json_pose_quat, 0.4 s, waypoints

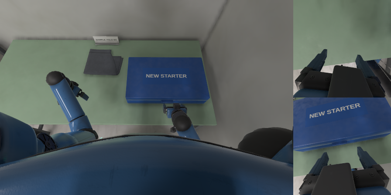R 366 -157 171, 64 -1 -77, -1 -100 0, 94. L 441 424 161, 8 0 -100, -35 -94 -3, 94. Base. Head 0 66. Camera 90 0 912, 41 0 -91, 0 -100 0
{"right": {"position": [0.366, -0.157, 0.171], "rotation": [0.001, 0.940, -0.005, 0.341], "gripper": 0.094}, "left": {"position": [0.441, 0.424, 0.161], "rotation": [0.005, -0.983, 0.179, -0.042], "gripper": 0.094}, "base": [0.000, 0.000, 0.000], "head": [0.000, 1.148]}

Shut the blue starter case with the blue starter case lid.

{"right": {"position": [0.367, -0.157, 0.170], "rotation": [0.002, 0.940, -0.005, 0.341]}, "left": {"position": [0.441, 0.423, 0.161], "rotation": [0.006, -0.983, 0.179, -0.042]}, "head": [0.002, 1.146]}
